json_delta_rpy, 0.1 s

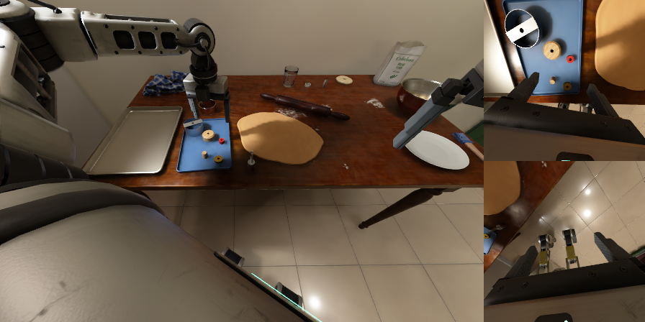R 378 -141 1054, 0 0 -100, 0 -100 0, 110. L 435 344 902, 0 0 -100, 33 -94 0, 93. Head 30 52. Camera 105 38 1223, 54 31 -78, 51 -86 0

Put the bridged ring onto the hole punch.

{"left": {"position": {"x": 4.1, "y": 21.6, "z": -6.7}, "rotation": {"roll": 0.0, "pitch": -0.2, "yaw": 2.9}}}
